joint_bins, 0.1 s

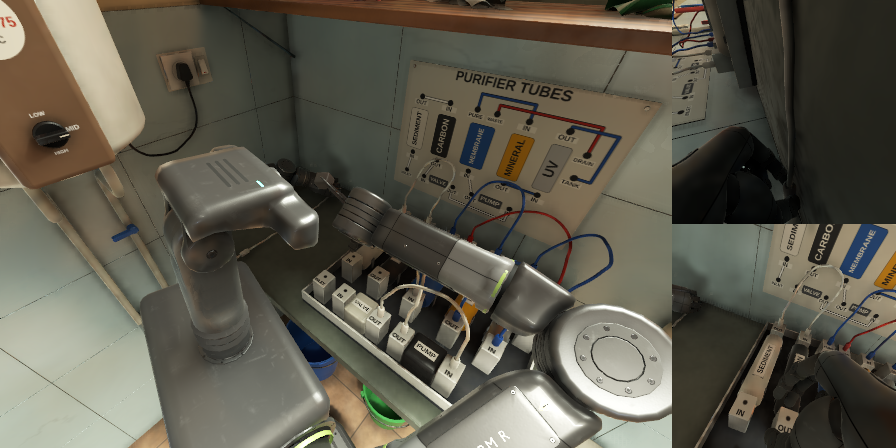R joints 125 14 -83 116 -98 76 -74, 347 116 1107, -7 34 -94, 98 18 0, 30, tips 15 24 124, 24 69 125, 6 69 125, -10 40 66, -21 39 59. L joints 80 80 -88 71 155 -36 -144, 577 551 911, 81 22 -54, -27 96 0, 2, tips 15 -34 124, 16 -58 126, 6 -44 72, -10 -40 64, -21 -40 58. Torso joints 239. Base. Camera 28 -249 1569, 43 63 -65, 82 -57 0

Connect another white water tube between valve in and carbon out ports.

128 128 128 128 128 128 128 80 128 128 128 128 128 128 128 128 128 128 128 128 128 128 128 130 129 128 129 125 127 132 0 128 129 129 128 127 129 128 128 127 128 128 127 128 128 128 128 128 128 128
